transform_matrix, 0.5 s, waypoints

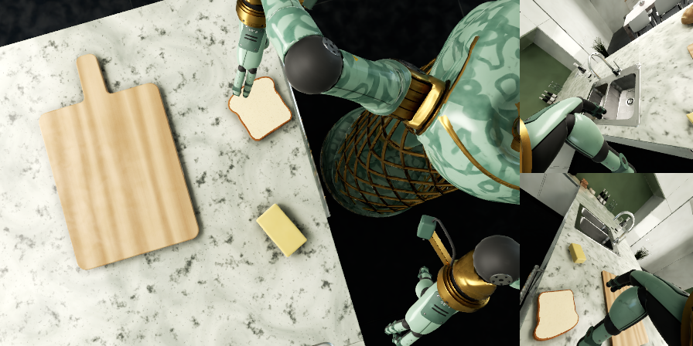R 129 -422 1091, 6 1 -100, 99 16 7, 81, tips 13 -10 103, 18 89 104, 3 90 105. L 359 -36 1243, 0 0 -100, -100 0 0, 81, tips 13 10 103, 18 -89 104, 3 -89 105. Camera 338 -295 2053, -5 -3 -100, -48 88 0
right matrix: -0.160 0.985 0.064 0.129 0.987 0.159 0.014 -0.422 0.004 0.066 -0.998 1.091; gripper: 0.081; thumb: 0.013 -0.010 0.103; index: 0.018 0.089 0.104; middle: 0.003 0.090 0.105
left matrix: 0.000 -1.000 -0.002 0.359 -1.000 0.000 0.002 -0.036 -0.002 0.002 -1.000 1.243; gripper: 0.081; thumb: 0.013 0.010 0.103; index: 0.018 -0.089 0.104; middle: 0.003 -0.089 0.105

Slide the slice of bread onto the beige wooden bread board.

right matrix: -0.301 0.949 0.094 0.114 0.954 0.299 0.035 -0.392 0.005 0.100 -0.995 0.916
left matrix: 0.000 -1.000 -0.001 0.359 -1.000 0.000 0.001 -0.036 -0.001 0.001 -1.000 1.243
